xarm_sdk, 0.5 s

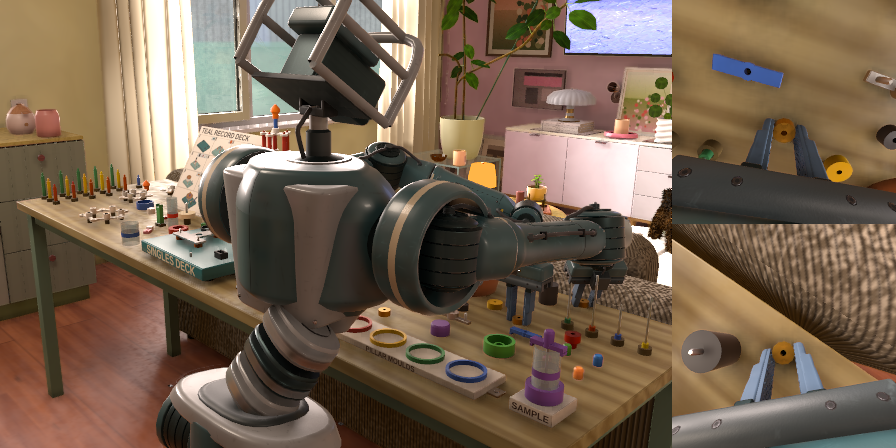R 691 -120 15, 30 32 -90, 73 -68 0, 25. L 511 -73 14, 0 0 -100, -4 100 0, 25. Base. Camera -651 -763 562, 66 70 -26, 73 -68 0
right.set_servo_cartesian([691.2, -120.4, 15.2, 180.0, -25.9, 47.3])
right.set_gripper_position(193)
left.set_servo_cartesian([510.7, -73.3, 14.3, -179.9, 0.0, -177.6])
left.set_gripper_position(192)
base.move(0.0, 0.0, 0.0)

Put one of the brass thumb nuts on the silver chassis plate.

right.set_servo_cartesian([680.3, -120.4, 48.7, 180.0, -25.8, 47.3])
right.set_gripper_position(170)
left.set_servo_cartesian([501.9, -58.6, 46.9, -179.9, 0.0, -172.4])
left.set_gripper_position(167)
base.move(0.0, 0.1, 0.0)
